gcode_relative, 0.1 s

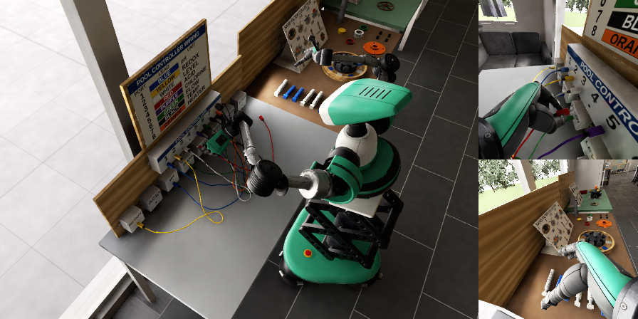R 495 -399 263, 70 1 -71, 0 -100 0, 96, tips 15 -12 123, 21 106 124, 4 106 125, -13 107 122, -28 104 102. L 616 286 197, 63 3 -78, 6 -100 1, 3, tips 16 -34 124, 16 -57 125, 7 -45 63, -10 -42 56, -22 -42 51. Base. Camera -15 1013 1353, 32 -52 -79, -85 -53 0

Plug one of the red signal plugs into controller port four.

T2 G91 G1 X4.1 Y0.3 Z-0.6 A0.0 B0.0 C0.0 S0.0
